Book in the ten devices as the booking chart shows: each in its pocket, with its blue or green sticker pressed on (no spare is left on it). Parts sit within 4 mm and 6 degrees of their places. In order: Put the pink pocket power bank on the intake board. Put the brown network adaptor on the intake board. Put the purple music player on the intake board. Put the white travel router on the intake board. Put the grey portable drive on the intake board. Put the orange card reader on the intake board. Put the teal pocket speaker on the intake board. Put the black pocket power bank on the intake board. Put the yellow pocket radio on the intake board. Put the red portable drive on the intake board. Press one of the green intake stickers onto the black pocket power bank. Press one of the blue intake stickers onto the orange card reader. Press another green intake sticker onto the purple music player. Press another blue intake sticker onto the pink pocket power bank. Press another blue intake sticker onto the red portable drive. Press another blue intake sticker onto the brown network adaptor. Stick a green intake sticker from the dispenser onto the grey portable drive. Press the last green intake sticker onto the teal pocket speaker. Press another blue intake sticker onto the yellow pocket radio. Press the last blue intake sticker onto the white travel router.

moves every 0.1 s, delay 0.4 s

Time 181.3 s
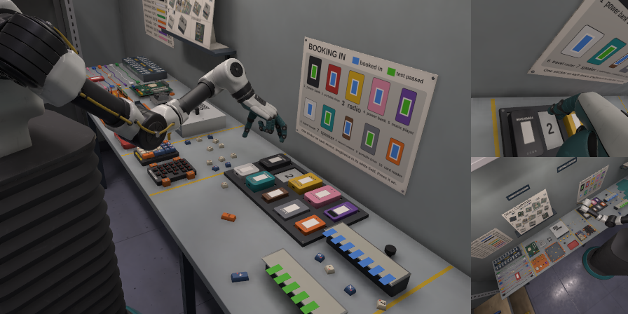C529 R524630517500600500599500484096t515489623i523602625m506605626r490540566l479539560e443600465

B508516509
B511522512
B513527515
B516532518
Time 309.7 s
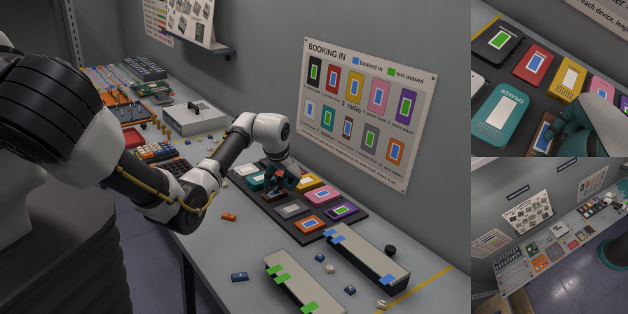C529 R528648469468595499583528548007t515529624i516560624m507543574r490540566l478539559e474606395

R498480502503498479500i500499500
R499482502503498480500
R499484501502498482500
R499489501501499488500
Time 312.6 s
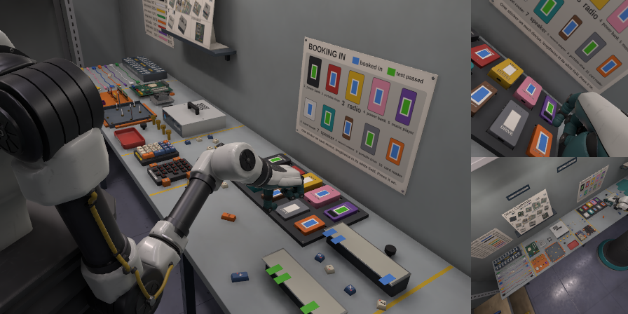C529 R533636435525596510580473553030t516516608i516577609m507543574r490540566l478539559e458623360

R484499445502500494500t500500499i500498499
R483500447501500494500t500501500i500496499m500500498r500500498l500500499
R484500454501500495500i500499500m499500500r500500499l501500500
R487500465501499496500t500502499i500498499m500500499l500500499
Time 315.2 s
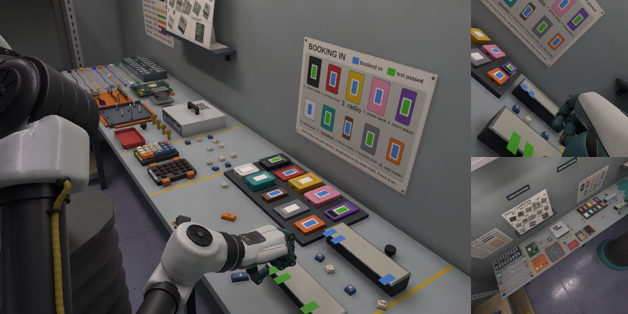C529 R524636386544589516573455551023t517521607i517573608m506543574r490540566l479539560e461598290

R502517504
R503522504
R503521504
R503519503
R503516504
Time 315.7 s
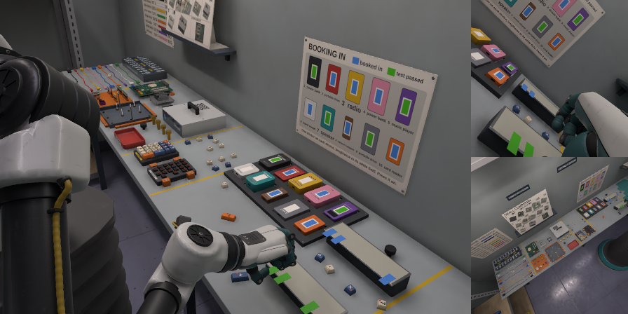C529 R524637387544589516573455551023t517521607i517573608m506543574r490540566l479539560e461599291

R506510505
R509505507
R508500506
R503497504
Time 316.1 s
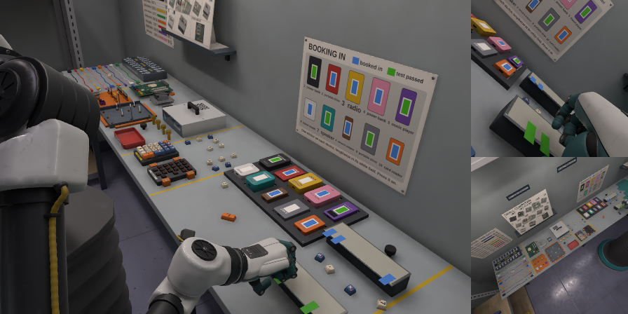C529 R525646388544589516573455551023t517521607i517573608m506543574r490540566l479539560e457603294

R500492502
R499488501
R500485501
R502480502t499500499
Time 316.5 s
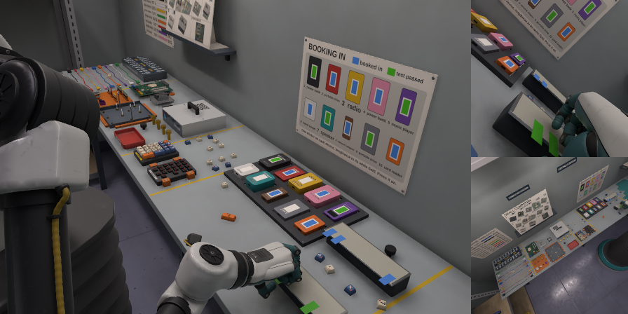C529 R528649389544589516573455551023t517521607i517573608m506543574r490540566l479539560e458605297

R505471504
R507463506
R507460507
R506463506
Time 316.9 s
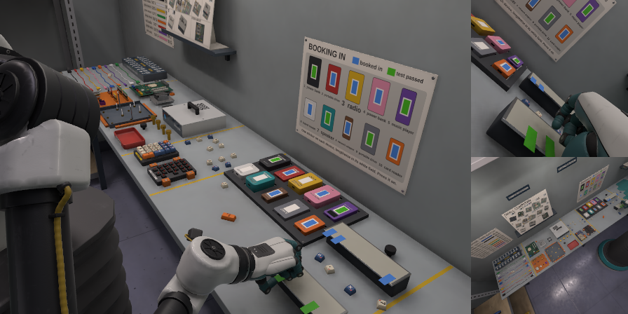C529 R528646390544589516573455551023t517520607i517573608m506543574r490540566l479539560e460604296

R503475504
Rt500500501
hold
hold
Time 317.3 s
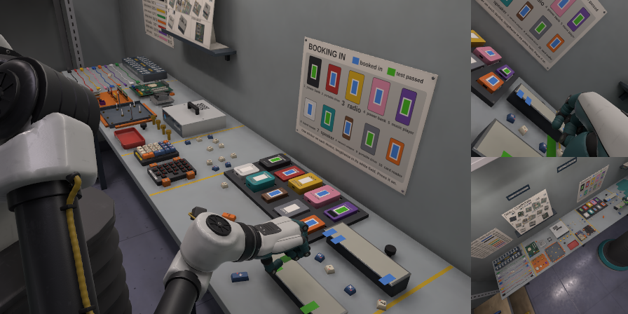C529 R531633391543589516573455551023t516520606i517573608m506543574r490540566l479539560e472598293

hold
hold
hold
Rt501499503i499504506
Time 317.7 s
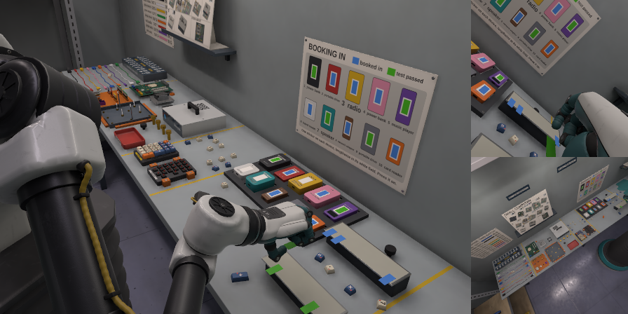C529 R532627391543589516574455551023t516520607i517573608m506543574r490540566l479539560e479593292

R499499502t500492511i498513514
Rt500480516i498529514
Rt494474513i500526509
Rt498479506i501517502
Rt500488500i501503500
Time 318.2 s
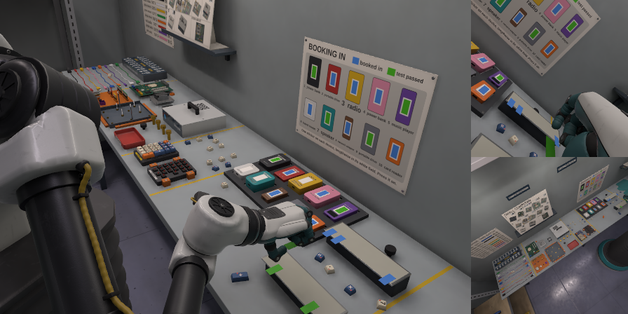C529 R532627391544589516573455551024t516520607i516574609m506543574r490540566l479539560e479593292

Rt501494499i501500500
Rt502494498
Ri500501500
hold
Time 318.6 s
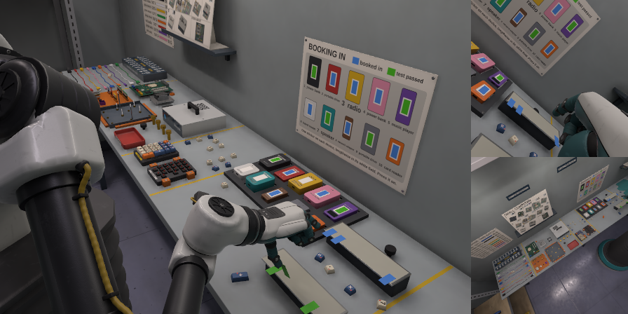C529 R532627391544589516573455551066t513494624i515605624m506543574r490540566l479539560e479593292

Rt501498500
Rt500499500
Rt499500500
R500499504t499507502i500495502
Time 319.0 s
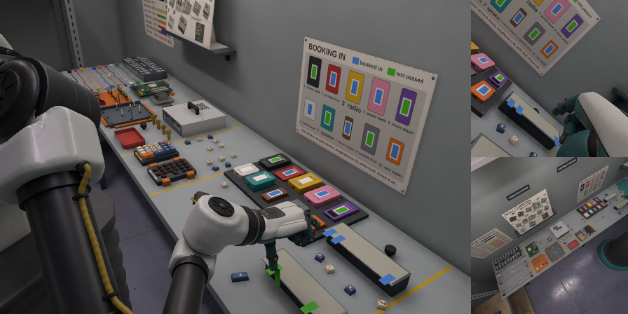C529 R532627391544589516573455551074t515486622i516606624m506543574r490540566l479539560e479593292

R503500516502500500500t499514502i499489501
R507501530504499499500t500514502i500489501
R510501543505499498500t500513501i500488500
R511501550506498498500i500488500
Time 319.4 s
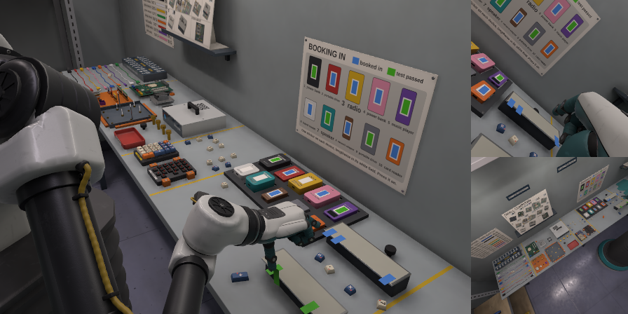C529 R532627391544589516573455551075t516485622i515606624m506543574r490540566l479539560e479593292

R512502552507498499500i500487500
R513502552507498499500t500488498i500488500
R513502551507498498500i500488500
R512502550507498498500i500488500
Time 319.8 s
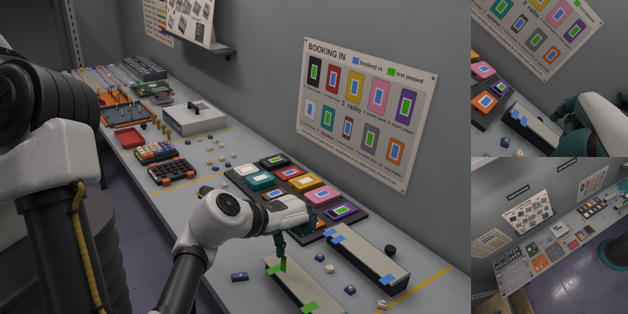C529 R535627401545587520573452549053t515500626i515592625m506543574r490540566l479539560e469608305

R512502550507498498500i500488500
R512502550507498498500t500505501i500498500m500500499r500500499l500500499
R512502550507498498500t500509501i500499499m500500497r500500497l500500498
R512502550507498499500t500509501i500500499l501500497
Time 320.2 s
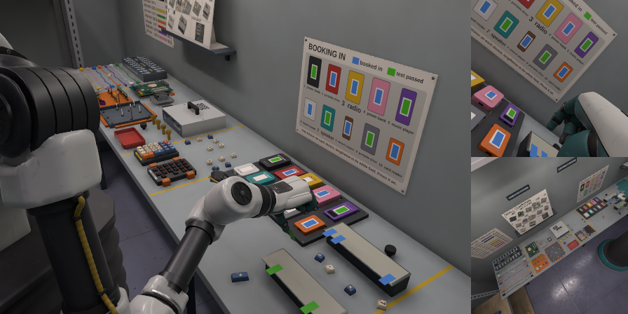C529 R539628422545584529570446546051t515494625i515576625m506543574r490540566l479539560e462621330

R512506548507499499500t500505500m500500497r500500497
R511512543506499498500i500499500m500500497r500501498l501501498
R507522529504499499500m500500497r500501498l500501498
R503526515503499499500i500499500
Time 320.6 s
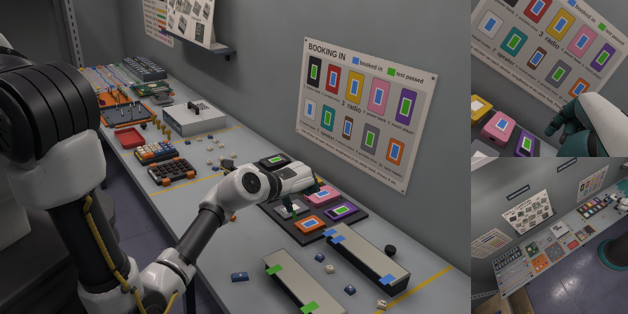C529 R544630442546580538568440543044t515497625i515569625m506543573r490540565l478539559e461623350

R498521503t500501500i500499500r500500499
R495510497i500499500
R490503494i500499500
R487502492500500501500t500501500i500499500
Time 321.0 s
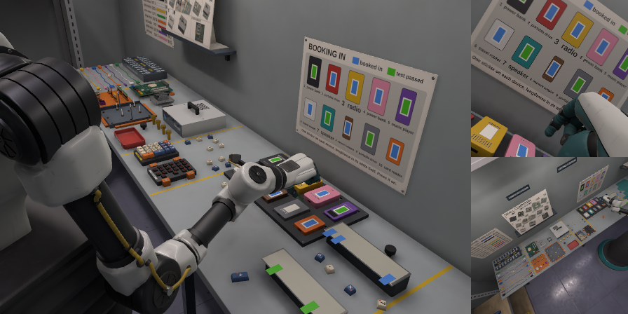C529 R549635460547576544566436539039t515502625i515567625m506544569r490541562l479540556e465621364

R487502492499500503500i500499500
R489502493497500505500i500499500
R492501495494500509500t500501500i500499500
R494502497492500513500i500499500
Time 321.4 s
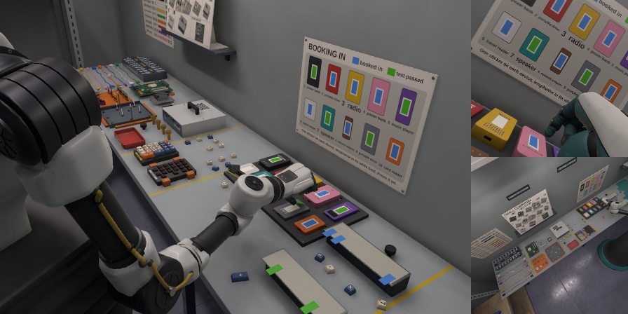C529 R547641460547575546566435539037t515503625i515566625m506543568r490541561l479540555e465621362

R495503499490500517500i500499500
R496504500489500518500i500499500
R497504500489500519500
R499503500489500519500i500499500
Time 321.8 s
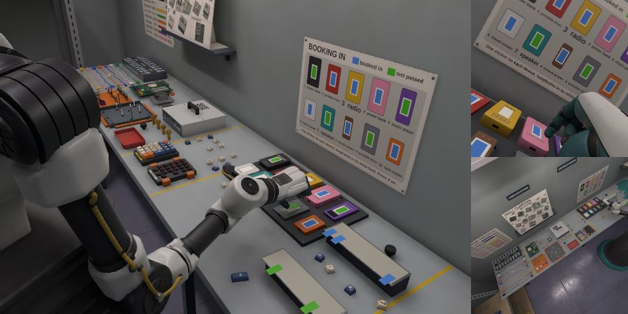C529 R543643457542580542570442541036t515504625i516565625m506543568r490541561l479540555e461622361

R500502500489500519500
R500503500489500519500t500501500i500499500
R500503500489500519500i500499500
R500503500489500518500
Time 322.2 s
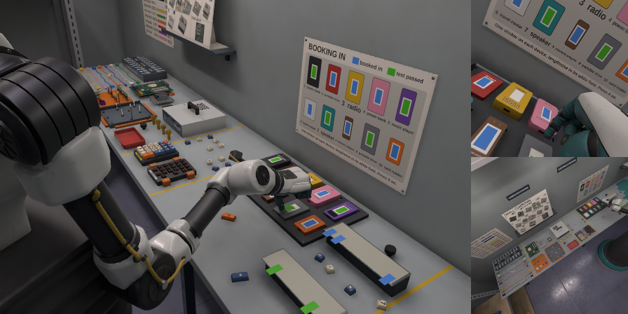C529 R541645456521593530581466547035t515504625i516565625m506543568r490541561l479540555e463621367

R500500500492500513500i500498500
Rt500501500
R499498500499500502500
Rt500502499
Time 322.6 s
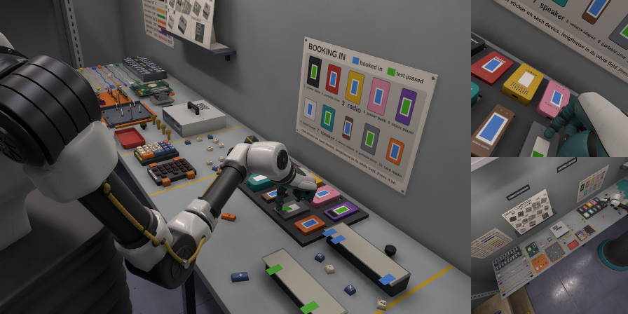C529 R540648456496599516586496550034t515505625i516564625m506543568r490541561l479540555e471617375

R499498500i500499499
Rt500502499i500498499
Rt500503500i500496500
R498499499t500503500i500496500
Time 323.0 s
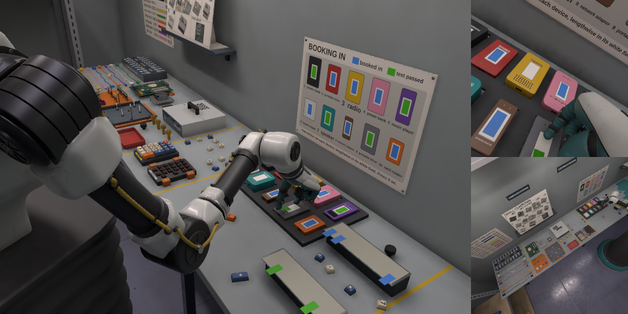C529 R540648456484598509586510550033t516506625i516563625m506543568r490541561l479540555e476614379

R498498498t499504500i500496500
Rt500504500i501496500
R499498499t500504500i501496500
Rt500504500i500496500
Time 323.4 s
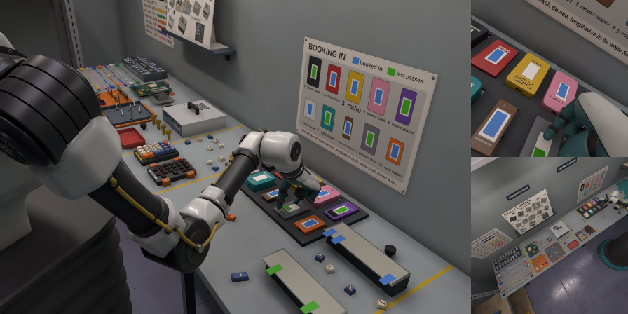C529 R540648456484598509586510550029t516508624i516561624m506543568r490541561l479540555e476613379

Rt500504500i500496500
Rt500504500i500496500
Rt500505500i501495500
Rt499507500i499503501m500500506r500499505l500499504
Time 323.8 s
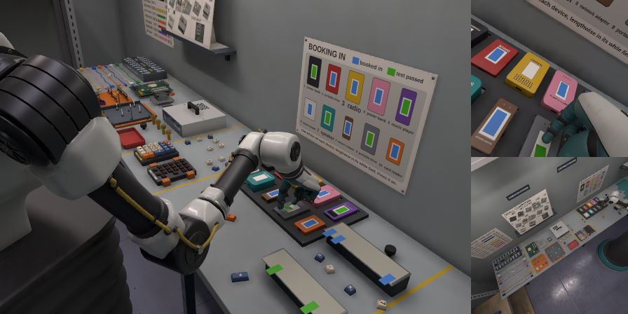C529 R540648455484598509586510550022t515513624i517556625m506543568r490541561l479540555e476614378

Rt499515500i498511501
Rt499514500
Rt500511499i499508500
Rt500506499
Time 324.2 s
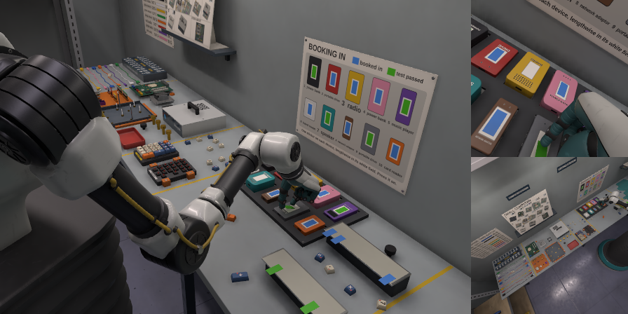C529 R540648455484598509586510550015t516517624i517551625m506543568r490541561l479540555e476614378

Ri500503500
Rt500501500i500502500
Ri500502500
Rt501498500
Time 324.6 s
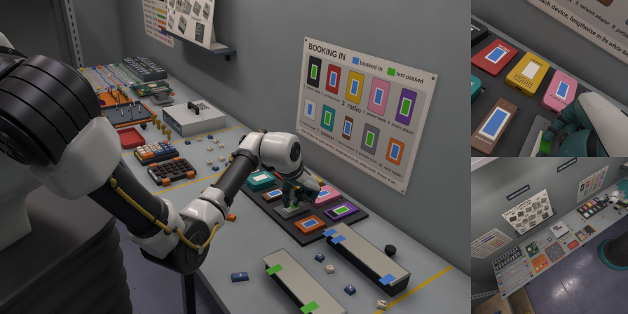C529 R540648455484598509586510550005t515532624i515561626m506543574r490540566l479539559e476614378

Rt501497500
hold
Rt500497501
hold
